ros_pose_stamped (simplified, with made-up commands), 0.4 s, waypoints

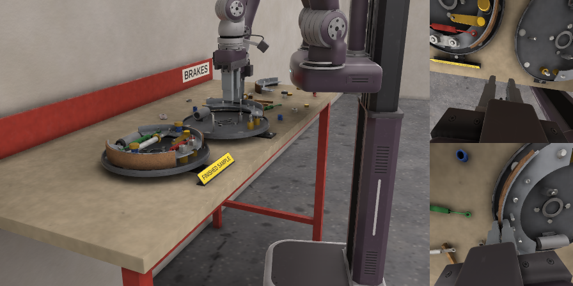R 324 53 931, 1 3 -100, 23 97 3, 8. L 310 360 1012, 1 1 -100, -33 -94 -1, 24. Base. Camera 161 1505 1269, 16 -93 -32, -99 -16 -2
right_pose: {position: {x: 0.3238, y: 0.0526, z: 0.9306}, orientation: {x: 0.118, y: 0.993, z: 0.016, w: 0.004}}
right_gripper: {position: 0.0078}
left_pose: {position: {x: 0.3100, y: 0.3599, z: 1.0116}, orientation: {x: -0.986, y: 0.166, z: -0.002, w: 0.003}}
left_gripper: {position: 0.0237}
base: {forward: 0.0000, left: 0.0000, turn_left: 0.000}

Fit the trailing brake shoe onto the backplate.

right_pose: {position: {x: 0.3236, y: 0.0538, z: 0.9309}, orientation: {x: 0.120, y: 0.993, z: 0.021, w: 0.002}}
right_gripper: {position: 0.0001}
left_pose: {position: {x: 0.3097, y: 0.3600, z: 1.0116}, orientation: {x: -0.986, y: 0.166, z: -0.003, w: 0.004}}
base: {forward: -0.0001, left: 0.0001, turn_left: 0.000}
